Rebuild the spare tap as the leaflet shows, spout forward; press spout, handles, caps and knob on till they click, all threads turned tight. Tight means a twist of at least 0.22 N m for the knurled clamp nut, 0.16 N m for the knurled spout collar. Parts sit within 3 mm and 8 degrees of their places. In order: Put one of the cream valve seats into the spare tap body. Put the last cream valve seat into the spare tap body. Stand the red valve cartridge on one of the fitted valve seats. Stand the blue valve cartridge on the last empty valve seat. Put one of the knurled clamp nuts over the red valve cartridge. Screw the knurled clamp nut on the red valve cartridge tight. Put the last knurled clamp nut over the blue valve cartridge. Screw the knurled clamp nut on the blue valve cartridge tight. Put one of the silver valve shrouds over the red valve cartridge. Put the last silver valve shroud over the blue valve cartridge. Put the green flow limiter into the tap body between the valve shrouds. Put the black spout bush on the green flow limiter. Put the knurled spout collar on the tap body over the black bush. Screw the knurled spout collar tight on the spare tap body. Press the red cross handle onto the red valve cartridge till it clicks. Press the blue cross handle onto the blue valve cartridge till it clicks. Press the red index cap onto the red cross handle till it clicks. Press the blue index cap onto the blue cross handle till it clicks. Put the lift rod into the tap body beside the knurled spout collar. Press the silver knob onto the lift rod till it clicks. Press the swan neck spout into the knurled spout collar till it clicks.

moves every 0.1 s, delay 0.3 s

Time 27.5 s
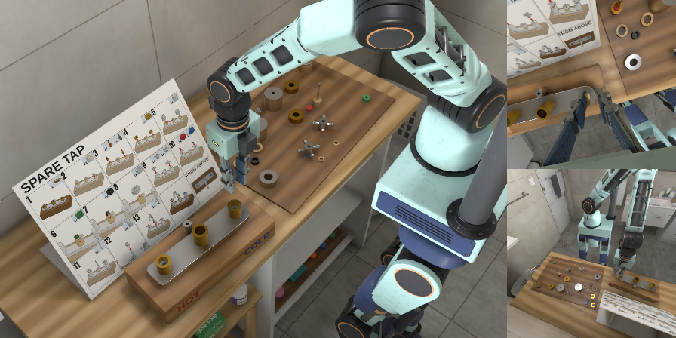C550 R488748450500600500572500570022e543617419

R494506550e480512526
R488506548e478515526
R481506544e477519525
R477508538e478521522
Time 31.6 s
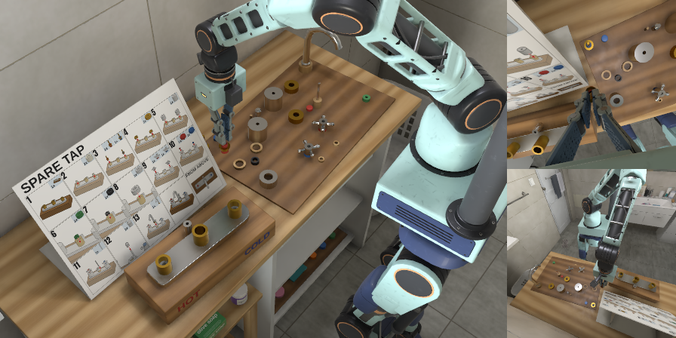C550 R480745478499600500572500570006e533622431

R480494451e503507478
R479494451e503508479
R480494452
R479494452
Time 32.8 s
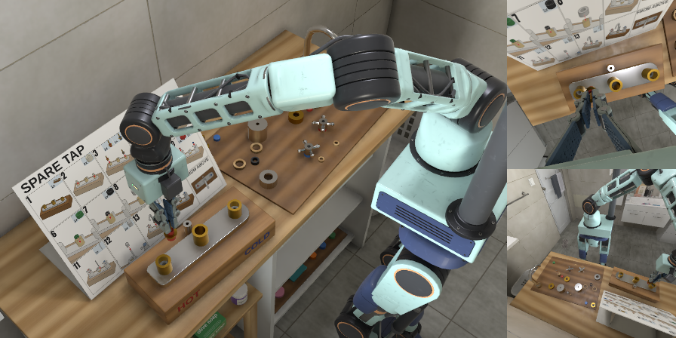C550 R454738414500600501572499570006e535635403

R500506501
hold
hold
hold
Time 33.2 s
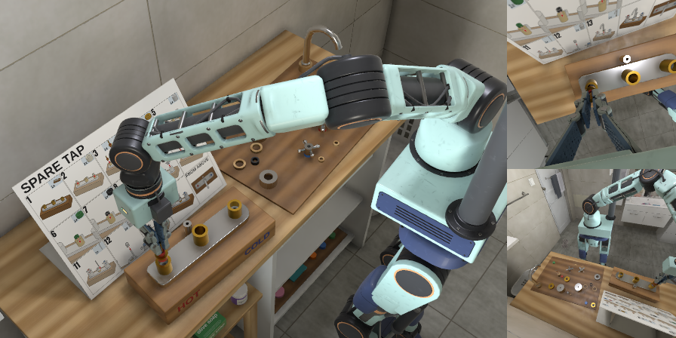C550 R451743407500600500572500570006e533640401

R500501499
R500502499
R500503499
R500503500
R500504501
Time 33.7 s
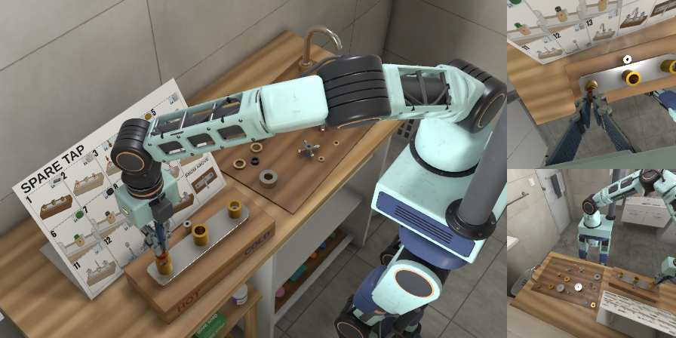C550 R451743407500600500572500570006e533640401

R500504501
R500503500
hold
hold
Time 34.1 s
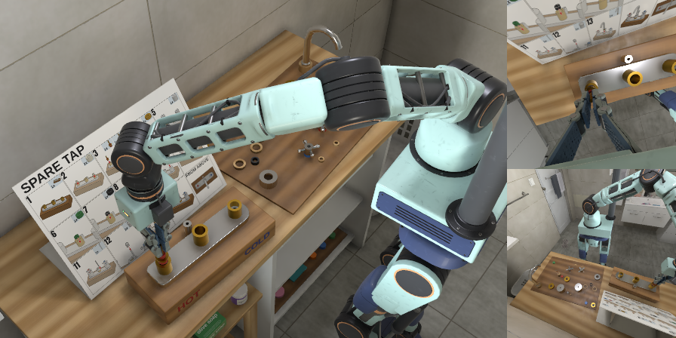C550 R451745407500600500572500570006e532641401

hold
R500503500
R500507500
R500508500
R500505500
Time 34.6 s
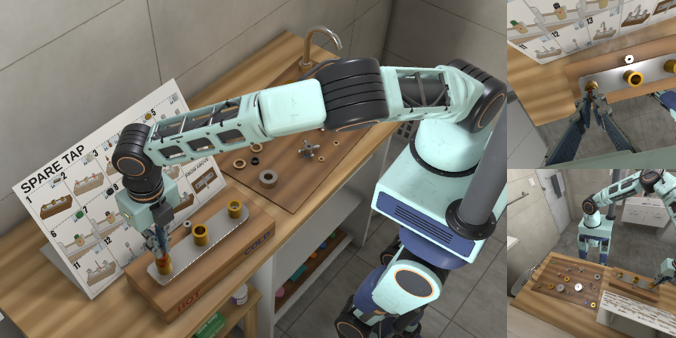C550 R451746407500600500572500570006e532641401

R500503500
R500502500500500500513
hold
hold
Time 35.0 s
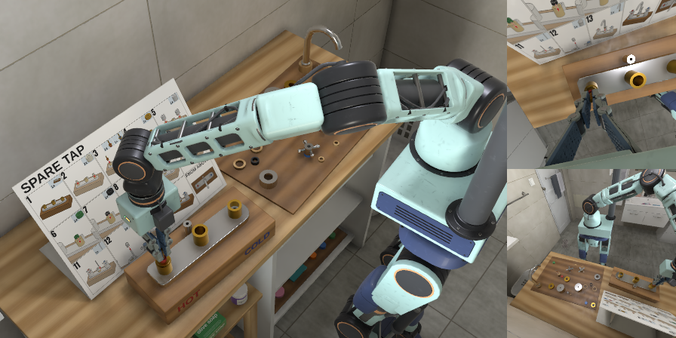C550 R451749407500600500572500570006e531643401

hold
hold
hold
R500486501
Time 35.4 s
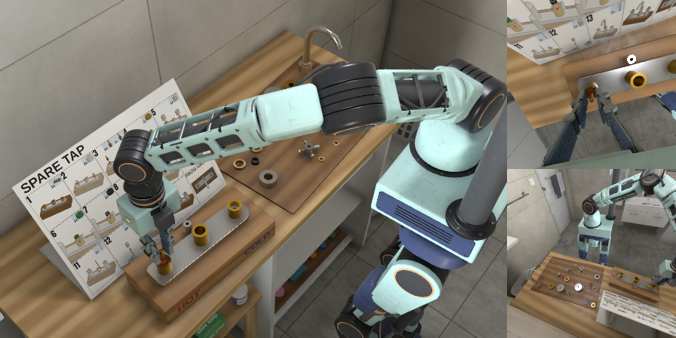C550 R451749407500600500572500570019e531643401

R502474504
R512475520500498500500
R521485538501495500503e514474509
R525495547501490501500e513474512
R526502548502485502500e512475516
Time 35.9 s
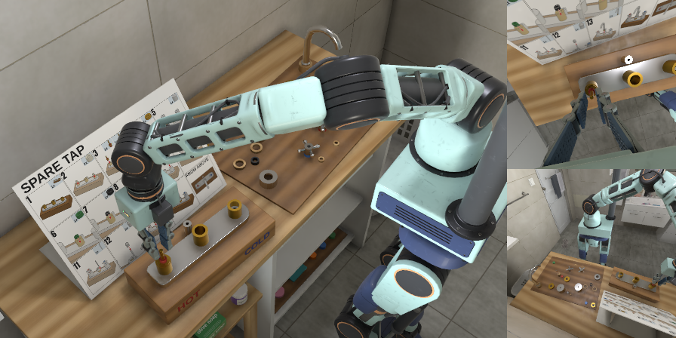C550 R451745407500600500572500570019e533640402

R526506549502480503500e510476520
R526507549502477503500
R526507549503477503500
R526507549503477503500
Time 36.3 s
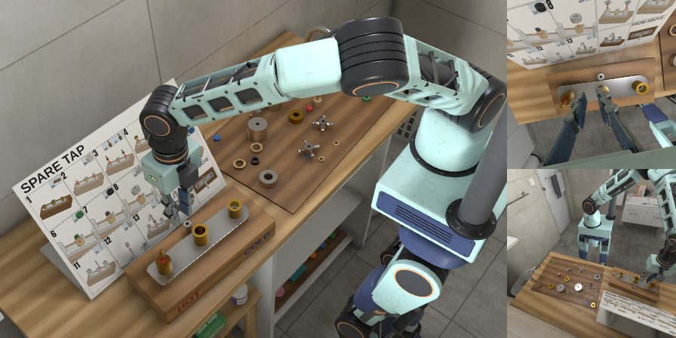C550 R462740426497600501561501580022e539628408

R526507548502477504500
R526507549501477504500
R524507550501477504500e504487543
R520507551500477504500e502491545
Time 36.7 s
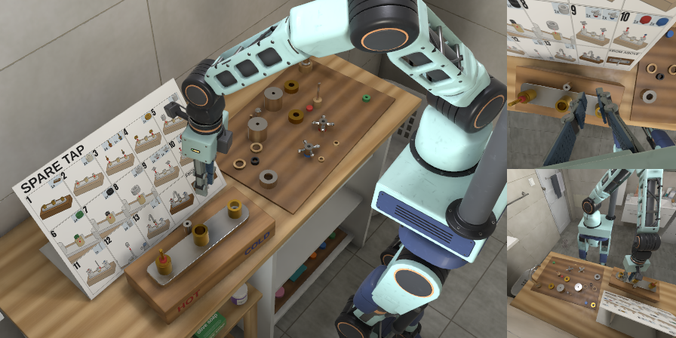C550 R472743445492600502534500594022e542618421

R515507553500477504500
R507507554500477504500
R493507552500478504500
R479506548499479504500
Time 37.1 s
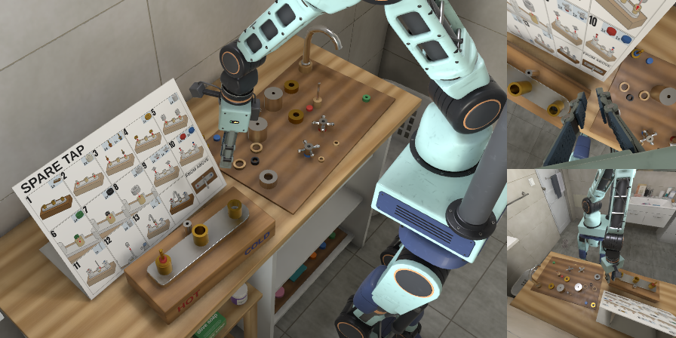C550 R484747470484599499495500600022e544611440

R468506541499483503500
R462507534499488502500
R466512523500493501500
R475517516e480524510
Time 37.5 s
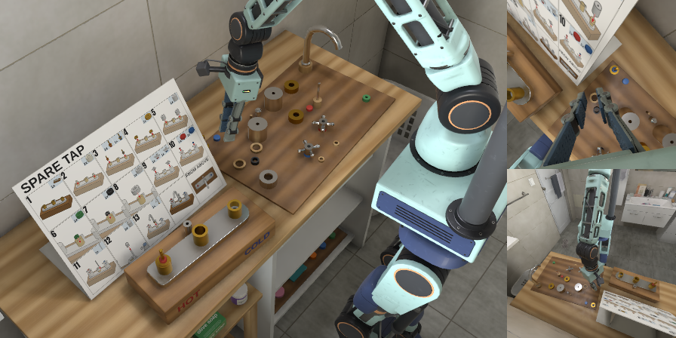C550 R481750492480598492462500593022e540615462

R488516508e488515505
R496512502e495507503
R500506500e499502501
hold
